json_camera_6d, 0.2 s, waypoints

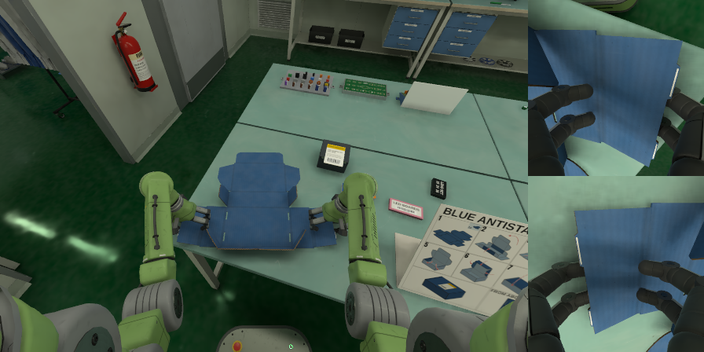R 213 182 828, -22 60 77, -98 -14 -17, 48, tips 19 -32 130, 18 32 131, -18 32 130, -18 -32 131. L -245 180 831, 22 61 76, -98 13 18, 48, tips 19 32 131, 18 -32 131, -18 -32 131, -18 32 131. Base. Head 0 52. Camera 1603, 0 -62 -79
{"right": {"position": [0.213, 0.182, 0.828], "rotation": [-0.010, 0.787, -0.617, -0.976, -0.142, -0.166], "gripper": 0.048, "thumb": [0.019, -0.032, 0.130], "index": [0.018, 0.032, 0.131], "middle": [-0.018, 0.032, 0.130], "ring": [-0.018, -0.032, 0.131]}, "left": {"position": [-0.245, 0.180, 0.831], "rotation": [-0.008, 0.784, -0.621, -0.975, 0.131, 0.178], "gripper": 0.048, "thumb": [0.019, 0.032, 0.131], "index": [0.018, -0.032, 0.131], "middle": [-0.018, -0.032, 0.131], "ring": [-0.018, 0.032, 0.131]}, "base": [0.000, 0.000, 0.000], "head": [0.001, 0.902]}

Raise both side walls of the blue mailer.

{"right": {"position": [0.200, 0.170, 0.814], "rotation": [-0.010, 0.786, -0.619, -0.951, -0.199, -0.238], "gripper": 0.048, "thumb": [0.019, -0.032, 0.131], "index": [0.018, 0.032, 0.131], "middle": [-0.018, 0.032, 0.130], "ring": [-0.018, -0.032, 0.131]}, "left": {"position": [-0.232, 0.169, 0.816], "rotation": [-0.009, 0.784, -0.621, -0.952, 0.183, 0.244], "gripper": 0.048, "thumb": [0.019, 0.032, 0.131], "index": [0.018, -0.032, 0.131], "middle": [-0.018, -0.032, 0.131], "ring": [-0.018, 0.032, 0.131]}, "base": [0.000, 0.000, 0.000], "head": [0.003, 0.902]}
